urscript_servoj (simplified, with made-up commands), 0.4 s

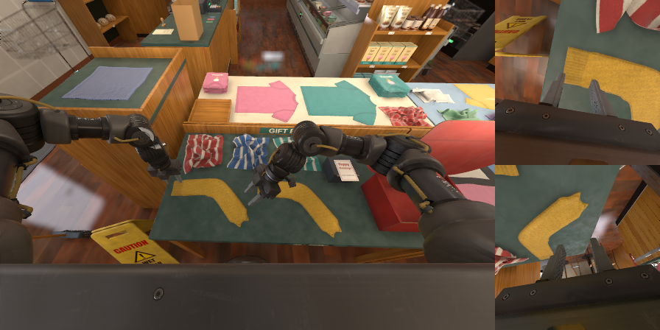R joints 66 25 -81 114 -65 -3 68, 377 -10 950, -22 55 -81, -96 -25 9, 42. L joints 90 40 -123 99 -57 -5 -27, 492 324 872, 0 0 -100, 9 -100 0, 42. Torso joints 818. Base. Head 0 54. Camera 123 0 1503, 58 0 -81, 0 -100 0
right: servoj([1.1507, 0.4418, -1.4129, 1.9833, -1.1330, -0.0555, 1.1850])
right: rq_move(157)
left: servoj([1.5677, 0.6970, -2.1440, 1.7320, -1.0019, -0.0878, -0.4717])
left: rq_move(159)
set_torso([0.818])
set_base([0.000, 0.000, 0.0000])
set_head([-0.0008, 0.9500])

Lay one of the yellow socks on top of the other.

right: servoj([1.2052, 0.2540, -1.5437, 1.8965, -1.2350, -0.1659, 1.1140])
left: servoj([1.5689, 0.6979, -2.1437, 1.7334, -1.0026, -0.0872, -0.4714])
set_base([0.000, 0.000, 0.0002])
set_head([-0.0018, 0.9490])
